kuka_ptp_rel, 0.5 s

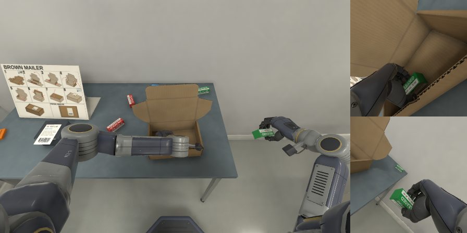R joints 87 23 -51 101 57 -73 -42, 470 -387 153, 30 8 -95, 92 24 31, 28, tips 15 25 124, 21 68 125, 3 68 125, -13 68 122, -27 65 109. L joints 10 60 -105 83 22 -90 85, 473 52 31, -3 35 -94, -100 -8 0, 41, tips 15 -18 125, 21 -75 126, 5 -74 126, -13 -75 122, -27 -77 109. Torso joints 633. Base. Head 0 50. Camera 111 -1 690, 64 0 -77, 0 -100 0

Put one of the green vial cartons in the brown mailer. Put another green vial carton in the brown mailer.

R: PTP_REL {A1 -9.53, A2 -10.70, A3 -9.57, A4 15.25, A5 -30.90, A6 -0.53, A7 19.58}
R: GRIP(13.0)
L: PTP_REL {A1 3.36, A2 8.54, A3 6.51, A4 11.76, A5 7.17, A6 -8.53, A7 -6.00}
L: GRIP(48.2)
L: SET_thumb({thumb_x 0.3, thumb_y 4.7, thumb_z -0.2})
L: SET_index({index_x 0.0, index_y -4.6, index_z 0.0})
L: SET_middle({middle_x -1.0, middle_y -5.9, middle_z 0.0})
L: SET_ring({ring_x 0.0, ring_y -5.9, ring_z 0.0})
L: SET_little({little_x 0.1, little_y -5.8, little_z 0.0})
